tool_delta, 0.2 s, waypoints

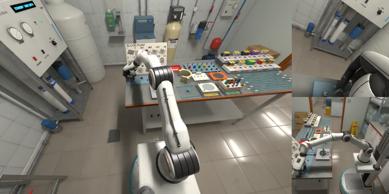R -160 648 769, 0 100 1, -94 0 34, 0, tips 25 51 154, 26 80 157, 9 62 94, -14 58 84, -30 58 76. Base. Camera 671, 0 77 64, 100 0 0

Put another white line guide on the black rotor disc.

R500488467500500500501t501506498i501495498m500500497r500501497l500501498 B500500500
